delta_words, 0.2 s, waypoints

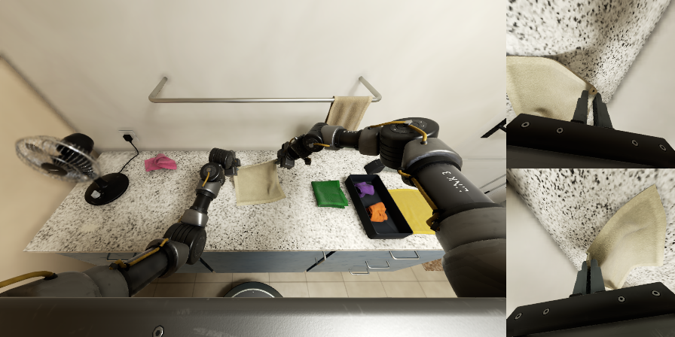R 122 621 566, -34 85 40, -14 38 -92, 3. L -87 650 553, 18 85 50, -11 -49 86, 11. Base. Head 0 50. Camera 1042, 0 77 64, 100 0 0

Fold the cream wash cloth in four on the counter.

R down 14 away 7 tipaway 1 cw 1 close 3 L left 1 down 15 away 6 tipaway 0 close 4 B500500500 E500500
